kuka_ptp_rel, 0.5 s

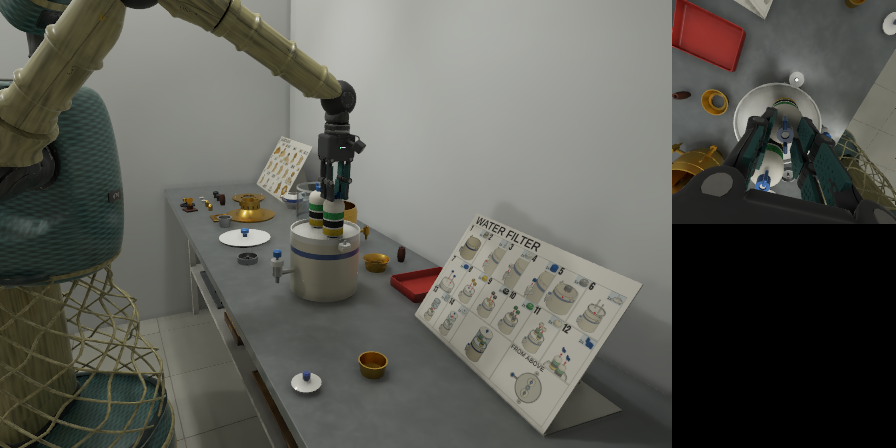R joints 139 7 30 88 -28 -61 89, 800 -40 291, 0 0 -100, -82 -57 0, 30. Torso joints 551. Base. Camera 831 -1135 557, -2 95 -31, 100 3 4

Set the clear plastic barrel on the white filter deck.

PTP_REL {A1 0.99, A2 0.48, A3 0.84, A4 -0.80, A5 0.04, A6 -2.15, A7 -0.02}
GRIP(29.6)
